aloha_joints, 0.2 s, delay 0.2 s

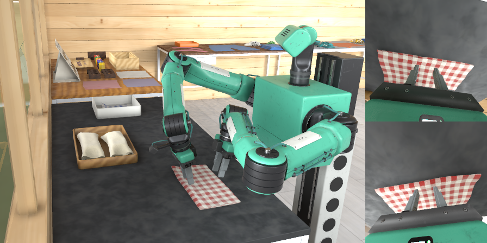R joints 111 6 -115 90 -54 73 70, 508 56 37, -24 -1 -97, 1 -100 1, 39. L joints 90 27 -86 135 79 -97 107, 393 57 47, 24 0 -97, 0 100 0, 39. Torso joints 493. Base. Camera 921 1135 649, -32 -89 -33, -94 33 2
[1.564, 0.469, -1.504, 2.360, 1.375, -1.698, 1.874, 0.35, 1.935, 0.105, -2.006, 1.569, -0.939, 1.282, 1.221, 0.35, 0.493, 0.000, 0.000, 0.000]

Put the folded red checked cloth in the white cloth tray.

[1.564, 0.469, -1.504, 2.360, 1.375, -1.698, 1.874, 0.35, 1.914, 0.104, -2.011, 1.559, -0.942, 1.275, 1.211, 0.35, 0.493, 0.000, 0.000, 0.000]
